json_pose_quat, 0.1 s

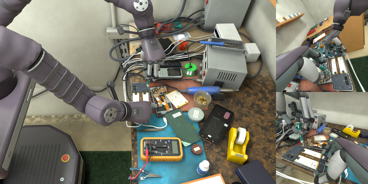R 637 16 795, 5 50 -87, 100 0 6, 38, tips 16 5 134, 15 82 134, 7 35 80, -9 32 70, -22 32 62. L 671 114 881, -1 -11 -99, -36 93 -9, 3, tips 15 -33 139, 24 -49 140, 7 -54 141, -9 -29 61, -22 -33 54. Camera 605 -506 1549, 3 63 -78, 100 -4 1
{"right": {"position": [0.637, 0.016, 0.795], "rotation": [0.163, -0.676, -0.690, -0.202], "gripper": 0.038, "thumb": [0.016, 0.005, 0.134], "index": [0.015, 0.082, 0.134], "middle": [0.007, 0.035, 0.080], "ring": [-0.009, 0.032, 0.070], "little": [-0.022, 0.032, 0.062]}, "left": {"position": [0.671, 0.114, 0.881], "rotation": [0.017, 0.181, -0.982, 0.050], "gripper": 0.003, "thumb": [0.015, -0.033, 0.139], "index": [0.024, -0.049, 0.140], "middle": [0.007, -0.054, 0.141], "ring": [-0.009, -0.029, 0.061], "little": [-0.022, -0.033, 0.054]}}

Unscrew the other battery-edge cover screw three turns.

{"right": {"rotation": [0.161, -0.675, -0.690, -0.204], "gripper": 0.023, "thumb": [0.014, 0.009, 0.133], "index": [0.015, 0.077, 0.133], "ring": [-0.009, 0.032, 0.069]}, "left": {"position": [0.669, 0.114, 0.879], "rotation": [0.008, 0.338, -0.939, 0.053], "gripper": 0.000, "thumb": [0.016, -0.041, 0.137], "index": [0.023, -0.046, 0.138], "middle": [0.006, -0.048, 0.138], "little": [-0.022, -0.033, 0.055]}}
